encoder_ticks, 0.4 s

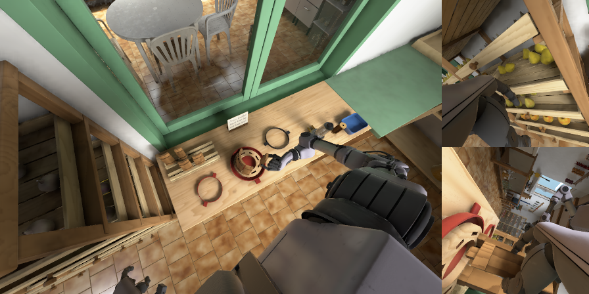R joints -33 50 77 148 -79 153, 222 -369 136, 83 50 -25, -49 86 10, 23, tips 16 20 124, 23 70 125, 5 45 63, -12 43 56, -28 40 51. L joints -54 14 138 -27 -48 51, 230 349 225, 16 7 -98, -89 -42 -17, 34, tips 15 -12 124, 23 -80 125, 5 -43 74, -11 -40 66, -27 -38 60. Torso joints 629. Base. Head -41 68. Camera 203 -38 917, 28 -25 -93, -66 -75 0
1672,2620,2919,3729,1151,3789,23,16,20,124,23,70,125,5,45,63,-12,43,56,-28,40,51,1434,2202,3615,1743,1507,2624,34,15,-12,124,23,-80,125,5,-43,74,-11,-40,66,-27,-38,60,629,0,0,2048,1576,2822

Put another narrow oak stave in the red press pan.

1673,2616,2912,3734,1142,3808,8,18,35,121,22,55,121,5,45,63,-12,43,56,-28,41,51,1435,2202,3615,1743,1507,2624,34,15,-13,124,24,-80,126,5,-43,73,-12,-40,65,-27,-38,60,629,0,0,2048,1576,2822
